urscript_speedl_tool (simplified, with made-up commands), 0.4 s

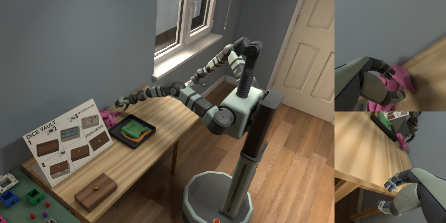R 223 1157 1682, -13 99 -8, -90 -15 -40, 29, tips 12 18 104, 20 60 105, 5 60 105, -8 34 56. L -222 1126 1443, -29 95 7, 93 30 -21, 37, tips 13 -15 104, 20 -64 105, 5 -64 105, -8 -34 55. Base. Camera 1194, 5 62 79, 100 -8 0

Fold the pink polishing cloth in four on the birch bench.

right: speedl(in_tool([0.000, 0.000, 0.000, 0.00, 0.00, 0.00]), a=5)
right: rq_move(160)
right: set_thumb([0.000, 0.000, 0.000])
right: set_index([0.000, 0.000, 0.000])
right: set_middle([0.000, 0.000, 0.000])
right: set_ring([0.000, 0.000, 0.000])
left: speedl(in_tool([0.001, -0.005, 0.055, -0.06, -0.03, -0.07]), a=5)
left: rq_move(138)
left: set_thumb([0.000, 0.000, 0.000])
left: set_index([0.000, 0.000, 0.000])
left: set_middle([0.000, 0.000, 0.000])
left: set_ring([0.000, 0.000, 0.000])
set_base([0.000, 0.000, 0.000])
